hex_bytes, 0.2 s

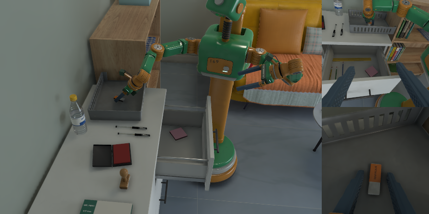R -214 891 1210, -58 76 30, 45 -1 89, 44. L 349 690 1060, -80 50 33, 21 -27 94, 80. Camera 1136, 0 62 78, 100 0 0

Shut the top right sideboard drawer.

8497F87148158117EE736800800800800800800000
